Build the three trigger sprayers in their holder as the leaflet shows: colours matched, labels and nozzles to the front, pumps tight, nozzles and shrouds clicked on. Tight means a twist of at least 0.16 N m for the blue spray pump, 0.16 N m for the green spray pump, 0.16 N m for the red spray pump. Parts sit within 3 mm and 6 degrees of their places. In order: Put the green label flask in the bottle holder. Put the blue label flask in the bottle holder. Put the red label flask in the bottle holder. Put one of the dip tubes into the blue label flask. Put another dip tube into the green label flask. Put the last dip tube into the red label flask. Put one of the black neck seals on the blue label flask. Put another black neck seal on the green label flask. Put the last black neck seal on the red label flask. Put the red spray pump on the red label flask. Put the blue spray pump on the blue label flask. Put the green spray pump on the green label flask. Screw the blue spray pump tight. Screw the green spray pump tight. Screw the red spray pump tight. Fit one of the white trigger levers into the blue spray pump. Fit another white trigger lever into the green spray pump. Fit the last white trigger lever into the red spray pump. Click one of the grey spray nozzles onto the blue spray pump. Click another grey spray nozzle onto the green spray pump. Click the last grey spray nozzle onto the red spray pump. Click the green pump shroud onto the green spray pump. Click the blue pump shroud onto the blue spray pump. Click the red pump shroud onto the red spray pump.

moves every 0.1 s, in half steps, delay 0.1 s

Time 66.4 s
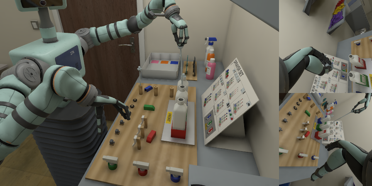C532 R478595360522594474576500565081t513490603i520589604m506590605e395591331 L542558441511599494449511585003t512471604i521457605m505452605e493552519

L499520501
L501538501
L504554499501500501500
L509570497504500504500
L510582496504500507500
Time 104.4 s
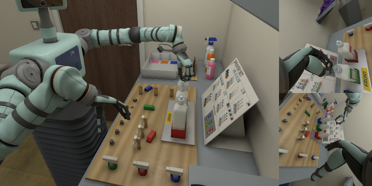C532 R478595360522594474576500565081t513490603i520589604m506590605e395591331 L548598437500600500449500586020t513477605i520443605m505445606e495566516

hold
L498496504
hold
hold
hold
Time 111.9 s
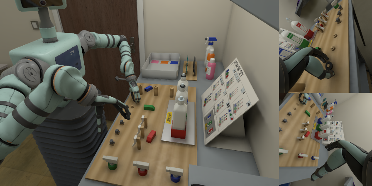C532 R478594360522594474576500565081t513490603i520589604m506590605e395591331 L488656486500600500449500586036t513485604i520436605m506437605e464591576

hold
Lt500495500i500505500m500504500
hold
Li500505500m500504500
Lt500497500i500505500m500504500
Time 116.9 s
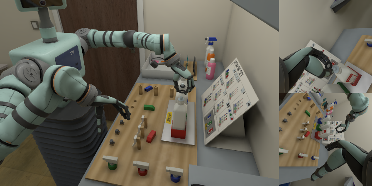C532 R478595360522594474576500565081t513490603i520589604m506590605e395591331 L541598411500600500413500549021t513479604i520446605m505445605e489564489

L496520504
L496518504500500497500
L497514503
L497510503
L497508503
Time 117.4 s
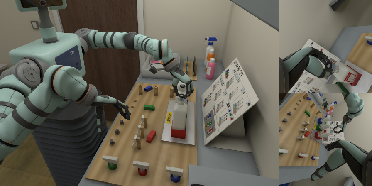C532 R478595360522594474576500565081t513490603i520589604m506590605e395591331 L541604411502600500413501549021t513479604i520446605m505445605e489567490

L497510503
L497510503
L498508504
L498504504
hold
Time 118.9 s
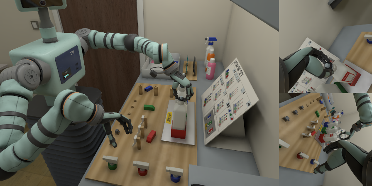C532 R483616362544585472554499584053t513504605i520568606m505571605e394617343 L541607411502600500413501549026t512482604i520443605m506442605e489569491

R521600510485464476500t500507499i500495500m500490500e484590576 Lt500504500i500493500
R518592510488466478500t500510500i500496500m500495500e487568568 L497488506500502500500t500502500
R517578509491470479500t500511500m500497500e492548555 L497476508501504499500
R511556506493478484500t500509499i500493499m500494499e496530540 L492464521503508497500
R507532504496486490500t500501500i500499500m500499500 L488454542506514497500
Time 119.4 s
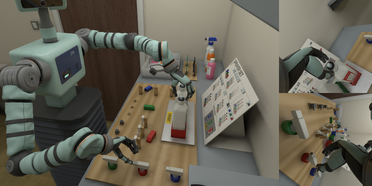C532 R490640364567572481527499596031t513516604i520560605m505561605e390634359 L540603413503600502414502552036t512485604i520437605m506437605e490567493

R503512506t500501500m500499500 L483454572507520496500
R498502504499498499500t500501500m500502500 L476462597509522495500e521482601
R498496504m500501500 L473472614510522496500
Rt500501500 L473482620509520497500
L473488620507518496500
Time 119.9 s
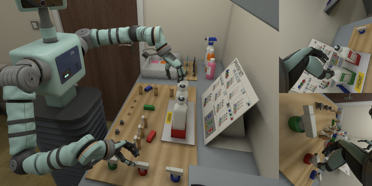C532 R490642365569571483524500597030t513518604i520560606m505560605e390635361 L536594435509599507425502566036t512485604i520437605m506437605e494564515

L471490621507516496500
L471492621509514497500
L471494621507514499500
L471498624506516497500
L471498624506516497500
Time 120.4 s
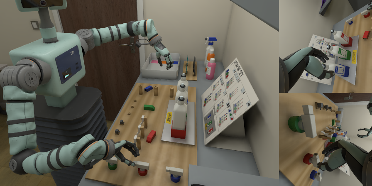C532 R490642365569571483524500597030t513518604i520560606m505560605e390635361 L529593468516598511436502576036t512485604i520437605m506437605e488564548

L471498621506514497500
L471500621507516496500
L471502621507518496500
L473500620507518493500
L475500610506522492500
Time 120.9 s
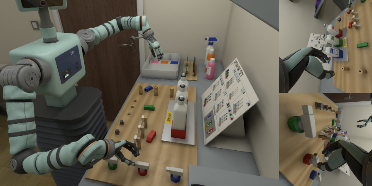C532 R490642365569571483524500597030t513518604i520560606m505560605e390635361 L521594504524596513450501587036t512485604i520437605m506437605e461558581

L476500594506524492500
L484500568507518493500
L489500541506514494500
L495498518
hold
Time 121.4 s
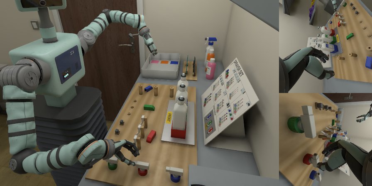C532 R490642365569571483524500597030t513518604i520560606m505560605e390635361 L518594520532594512464500593036t512485604i520437605m506437605e445550587

L497498500
hold
hold
hold
R496498498
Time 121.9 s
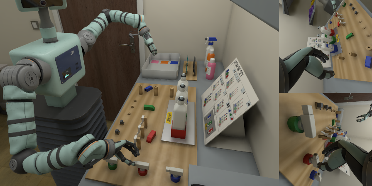C532 R490642365569571483524500597030t513518604i520560606m505560605e390635361 L518594520532594512464500593036t512485604i520437605m506437605e444549587

R497498497 L497498497
hold
hold
hold
R501500499
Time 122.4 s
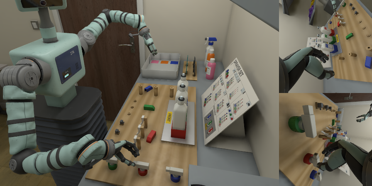C532 R490642364569571483524500597030t513518604i520560606m505560605e390635361 L518594520532594512464500593036t512485604i520437605m506437605e444549587

R507506496
R514512495
R520516495
R521520493
R520518495
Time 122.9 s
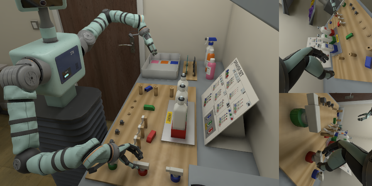C532 R494646363569571483524500597030t513518604i520560606m505560605e393635361 L518594520532594512464500593036t512485604i520437605m506437605e444549587

R513512496
R506506497
R501502499
hold
hold
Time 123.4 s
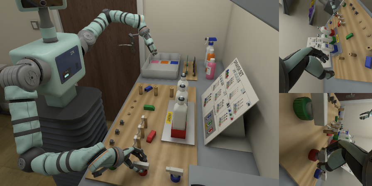C532 R497649362569571483524500597030t513518604i520560606m505560605e396635363 L518594520532594512464500593036t512485604i520437605m506436605e444549587

hold
Rt500505500i500494500m500495500
hold
Rt500505500i500494500m500495500
Rt500504500i500494500m500495500
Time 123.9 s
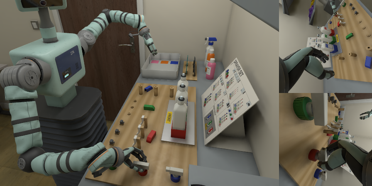C532 R497649362569571483524500597021t513522604i520555606m505556605e396635363 L518594520532594512464500593036t512485604i520437605m506437605e444549587

Rt500504500i500494500m500495500
Rt500504500i500493500m500495500
Rt500502500i500498499m500495500
Rt500499500i500499499m500495500
Rt500504499i500495498m500499499
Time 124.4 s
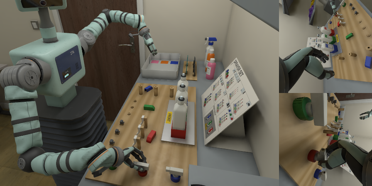C532 R497649362569571483524500597014t513524605i520551606m506550606e396635363 L518594520532594512464500593036t512485604i520437605m506436605e444549587

Rt501510497i499492498m500498498
Rt501516495i498491497m499496497 L496496498
hold
R497494500i498491497m499495498
R497490500m500495498
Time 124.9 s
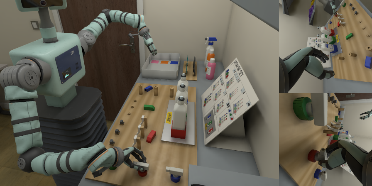C532 R497648362569571483524500597012t513526604i520549606m505550605e396635363 L517594520532594512464500593036t512485604i520437605m506437605e444549587

R500478500
R500462503
R503444509e516486485
R511428517e526480481
R519416532t501510497i499493498m500497498e540472476
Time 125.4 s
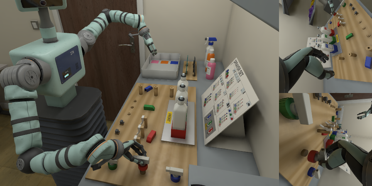C532 R498639364569571483525500597011t512526604i520549606m505550605e398633360 L517594520532594512464500593036t512485604i520437605m506437605e444549587

R527406546e553466477
R535406557e567462483
R541410563e575460492
R545416568e582458502
R548418573e586456509
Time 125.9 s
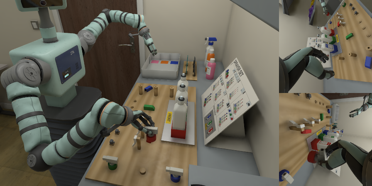C532 R508615378568571482525500597012t512525604i520549606m506550604e413624355 L518594520532594512464500593036t512485604i520437605m506437605e444549587

R552424575t503511497m499496499e589454521
R555428575t503512497i499492498m499495499e590452531
R559434576t503514496i498492497m499494498e585450540
R565442577i498491497e582452552
R568456568
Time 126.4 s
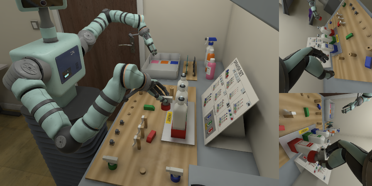C532 R526594401568571483525500597011t513526604i520549606m505550605e442607364 L518594520532594512464500593036t512485604i520437605m506437605e444549587

R568476557
R560490540
R539500521
R521504508
Rt502512497i498492497m500496498
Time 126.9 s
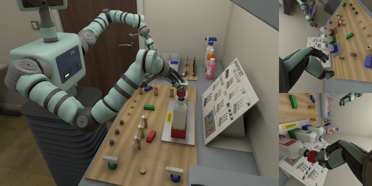C532 R541592411568571483524500597011t513526604i520549606m505550605e452601374 L518594520532594512464500593036t512485604i520437605m506436605e444549587

Rt502510497i499493497
hold
Rm500497499
Ri498494498
hold
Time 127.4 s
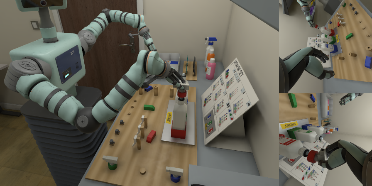C532 R541592411569571483524500597012t513525604i521549606m505550605e452601374 L518594520532594512464500593036t512485604i520437605m506436605e444549587

hold
hold
hold
R497496497
hold
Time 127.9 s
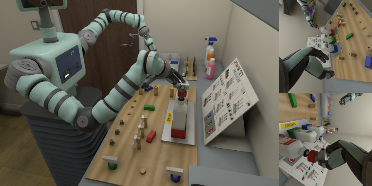C532 R541593411569571483524500597012t513525604i520549606m505550605e452601374 L518594520532594512464500593036t512485604i520437605m506437605e444549587

R497496497
hold
hold
R496500498501498501500
R496502498504498502500
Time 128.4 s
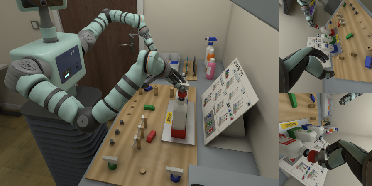C532 R541592411569571483524500597012t513525604i520549606m505550605e452601374 L518594520532594512464500593036t512485604i520437605m506437605e444549587

R497506500506498500500
R497510500506498500500
R499510499504498502500
R497510497
R496508498
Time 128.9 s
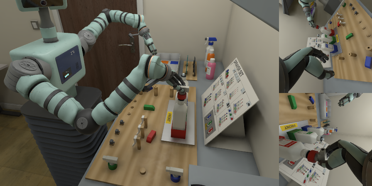C532 R541596411568572487522496597012t513525604i520549606m505550605e451603374 L518594520532594512464500593036t512485604i520437605m506437605e444549587

R496504498
R499502499
R499504499
R496504498
R494502500
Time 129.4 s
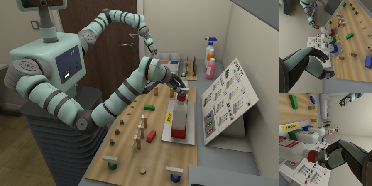C532 R541598411568572487522496597012t513525604i520549606m505550605e450604374 L518594520532594512464500593036t512485604i520437605m506436605e444549587

R496502498
R496504498t502512497i499492498m500496498
R496506498t503513496m500495497
R499506499t503515495i499491497
Ri499492497
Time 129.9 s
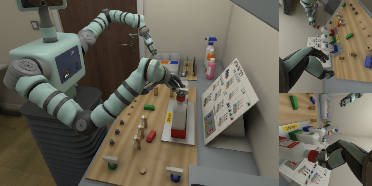C532 R540598411568572488522496597012t512525604i520548606m505549604e450605374 L517594520532594512464500593036t512485604i520437605m506437605e444549587

Rt503515496m500496499
hold
hold
hold
hold
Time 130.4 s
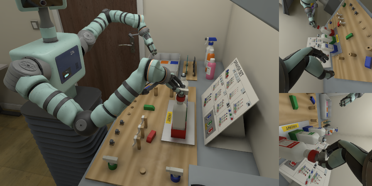C532 R540598411568572488522496597011t512524605i520548605m505548605e450605374 L517594520532594512464500593036t512485604i520437605m506437605e444549587

R499502499
R499500499
R499496499
R497494497
R497492497
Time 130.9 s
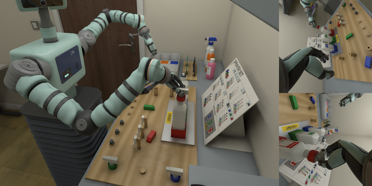C532 R540598411568572487522496597011t513525605i520548606m505549605e450604374 L518594520532594512464500593036t512485604i520437605m506436605e444549587

R496490498
hold
hold
hold
hold
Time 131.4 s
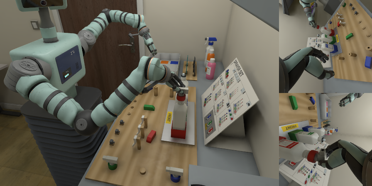C532 R540597411568572487522496597011t513525605i520548606m506549605e450604374 L517594520532594512464500593036t512485604i520437605m506437605e444549587

hold
R499496499499500499500t503516495
R497494500496502498500
R497492500
R497494500497502500500
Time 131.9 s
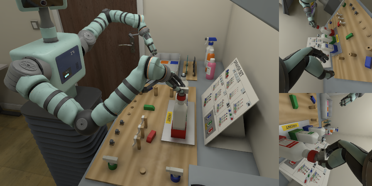C532 R541596412568572485523498597011t513525605i520548606m506549605e450604374 L518594520532594512464500593036t512485604i520437605m506436605e444549587

R497498500
R496502498
R497504497
R497504497
R497502500
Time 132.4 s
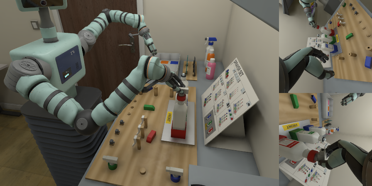C532 R541597411568572484524499597011t513525605i520549606m506549605e450604374 L518594520532594512464500593036t512485604i520437605m506437605e444549587

R497502500
R496504498
R496506498
R499506499
R500508500
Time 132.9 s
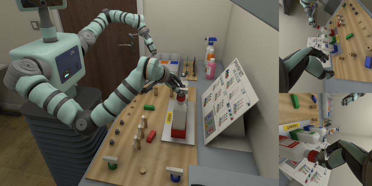C532 R540598412568571484524499597011t513525605i520548606m505549605e450605374 L517594520532594512464500593036t512485604i520437605m506437605e444549587

hold
hold
hold
hold
hold
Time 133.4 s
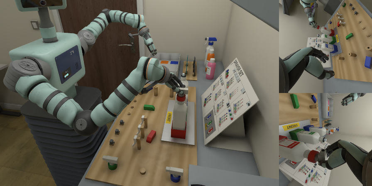C532 R540598412568571484524498597011t512525605i520548606m505549605e450605374 L517594520532594512464500593036t512485604i520437605m506437605e444549587

R499504499
R499502499e501506507
R500498497
R499494499
R499492499
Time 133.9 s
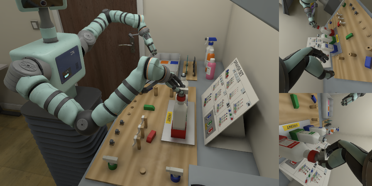C532 R540598412568572484524499597011t513525605i520548606m506549605e451605375 L518594520532594512464500593036t512485604i520437605m506437605e444549587

R496492498
hold
hold
hold
hold
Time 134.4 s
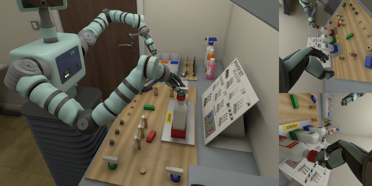C532 R540597412568572484524499597011t513525605i520549606m506549605e451604375 L517594520532594512464500593036t512485604i520437605m506437605e444549587

hold
hold
R499494499
hold
R497494497
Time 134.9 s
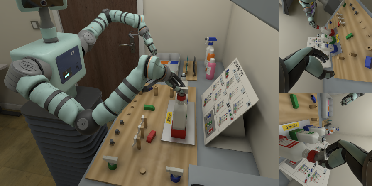C532 R541597412568572484524499597011t513525605i520549606m506549605e451604375 L518594520532594512464500593036t512485604i520437605m506437605e444549587

R497494497
R497498497501498499500
R497502500
R497502500500500500500
R496502498
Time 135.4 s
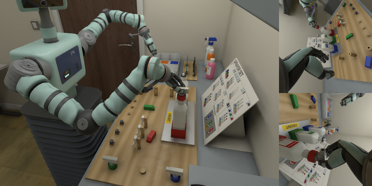C532 R541597412568571485523498597011t513525605i520549606m506549605e451604375 L518594520532594512464500593036t512485604i520437605m506436605e444549587

R497502497
R497502497
R496504498
R497504500
R497502500
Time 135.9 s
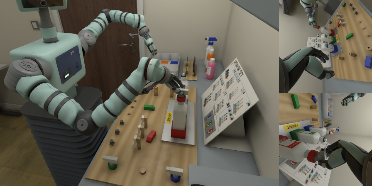C532 R541599412568571485523499597011t513525605i520549606m506549605e450605375 L518594520532594512464500593036t512485604i520437605m506436605e444549587

Rt503514496i498493498m499496498
hold
hold
Rm500496498
hold
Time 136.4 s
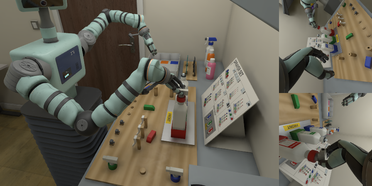C532 R540599412568571485523499597012t513525605i520549606m505550605e450606375 L517594520532594512464500593036t512485604i520437605m506437605e444549587

hold
hold
Rt502510497i499494498m500497499
Rt501503499i500498499m500499499
Rt500499500i500501500m500501500
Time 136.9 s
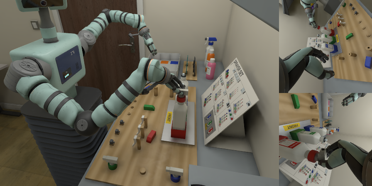C532 R541599412568571485523499597012t513525605i520549606m505550605e450606375 L518594520532594512464500593036t512485604i520437605m506437605e444549587

Rt500499500i500501500m500501500
Rt500498500i500502500m500502500
R497498497t500498500i500503500m500503500
Rt500495500i500507500m500506500
Rt500493500i500511499m500508500
